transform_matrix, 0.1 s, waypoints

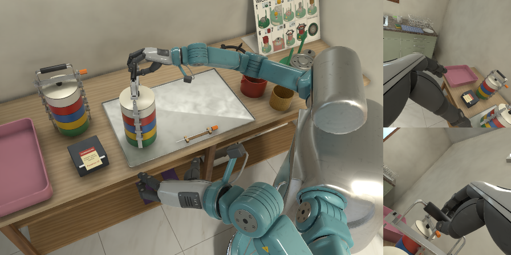R 715 -131 369, 70 26 -66, 62 24 75, 14, tips 15 32 124, 20 61 125, 4 62 125. L 436 317 545, 44 -72 -54, -82 -57 10, 96, tips 15 12 123, 21 -106 124, 4 -106 125. Base. Camera 311 666 1137, 15 -62 -77, -96 -28 4
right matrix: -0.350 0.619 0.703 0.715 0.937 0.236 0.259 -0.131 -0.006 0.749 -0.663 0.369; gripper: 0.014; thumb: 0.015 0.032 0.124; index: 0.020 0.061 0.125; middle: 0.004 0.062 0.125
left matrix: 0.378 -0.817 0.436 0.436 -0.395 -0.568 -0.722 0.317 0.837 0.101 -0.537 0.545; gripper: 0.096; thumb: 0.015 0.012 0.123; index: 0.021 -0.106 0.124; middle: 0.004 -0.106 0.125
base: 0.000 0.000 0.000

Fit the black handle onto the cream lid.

right matrix: -0.343 0.620 0.706 0.717 0.939 0.231 0.254 -0.131 -0.006 0.750 -0.662 0.362; gripper: 0.001; thumb: 0.017 0.050 0.117; index: 0.020 0.049 0.121; middle: 0.004 0.056 0.122
left matrix: 0.379 -0.816 0.437 0.436 -0.394 -0.569 -0.722 0.317 0.838 0.101 -0.537 0.545
base: 0.000 0.000 -0.001
